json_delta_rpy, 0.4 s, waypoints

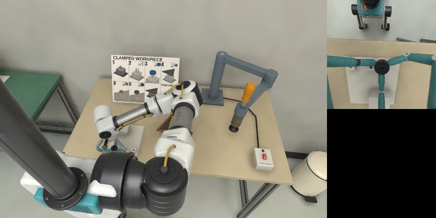R 364 102 33, 0 1 -100, 46 89 0, 30, tips 0 -21 167, 19 11 168, -18 10 167. Base. Camera -166 -232 1016, 65 9 -75, 13 -99 -1

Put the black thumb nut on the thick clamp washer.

{"arm": {"position": {"x": 51.2, "y": -91.7, "z": 41.0}, "rotation": {"roll": -0.5, "pitch": 0.2, "yaw": 42.4}, "grip": 0.09, "thumb": {"thumb_x": 0.0, "thumb_y": 3.7, "thumb_z": -1.9}, "index": {"index_x": -4.9, "index_y": -3.2, "index_z": -2.0}, "middle": {"middle_x": 4.0, "middle_y": -3.0, "middle_z": -2.0}}, "base": {"forward": 0.0, "left": -0.1, "turn_left": 0.0}}
